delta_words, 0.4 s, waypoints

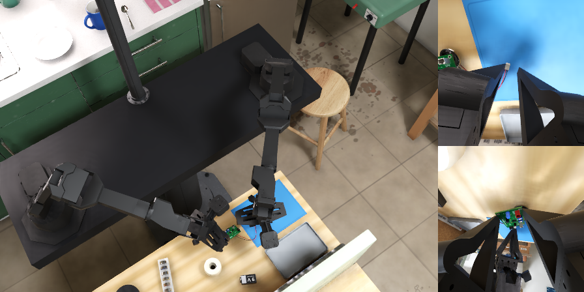R -40 1320 401, 53 84 11, -60 28 75, 34. L 63 1341 450, -8 100 4, 98 7 21, 19. Camera 1362, -4 88 48, 100 4 0

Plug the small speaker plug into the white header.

R near 2 ccw 1 close 5 L left 4 down 1 near 1
